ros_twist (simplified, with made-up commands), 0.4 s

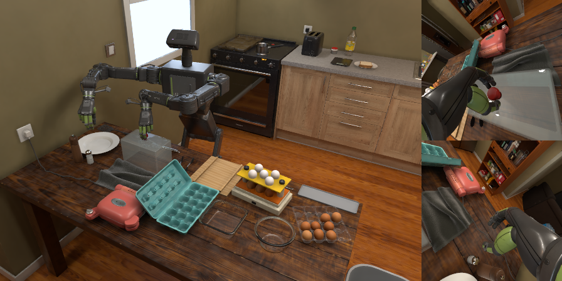R 523 -351 1052, 0 0 -100, 95 30 0, 42, tips 15 18 125, 24 75 126, 7 75 126, -10 41 66, -22 40 59. L 385 -124 958, 1 2 -100, -94 -35 -1, 37, tips 15 -21 124, 24 -72 126, 6 -73 125, -10 -40 66, -21 -39 60. Base. Camera 1808 750 1910, -81 -27 -52, -32 95 1

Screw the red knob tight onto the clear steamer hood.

right_twist: {linear: {x: 0.000, y: 0.001, z: 0.000}, angular: {x: 0.00, y: 0.00, z: 0.00}}
right_gripper: {position: 0.042}
right_thumb: {thumb_x: 0.000, thumb_y: 0.000, thumb_z: 0.000}
right_index: {index_x: 0.000, index_y: 0.000, index_z: 0.000}
right_middle: {middle_x: 0.000, middle_y: 0.000, middle_z: 0.000}
right_ring: {ring_x: 0.000, ring_y: 0.000, ring_z: 0.000}
right_little: {little_x: 0.000, little_y: 0.000, little_z: 0.000}
left_twist: {linear: {x: 0.001, y: 0.001, z: -0.002}, angular: {x: 0.00, y: 0.00, z: 0.01}}
left_gripper: {position: 0.032}
left_thumb: {thumb_x: 0.001, thumb_y: -0.009, thumb_z: 0.002}
left_index: {index_x: 0.000, index_y: 0.015, index_z: 0.000}
left_middle: {middle_x: 0.000, middle_y: 0.013, middle_z: 0.000}
left_ring: {ring_x: 0.000, ring_y: 0.000, ring_z: 0.000}
left_little: {little_x: 0.000, little_y: 0.000, little_z: 0.000}
cmd_vel: {linear: {x: 0.000, y: 0.000}, angular: {z: 0.000}}
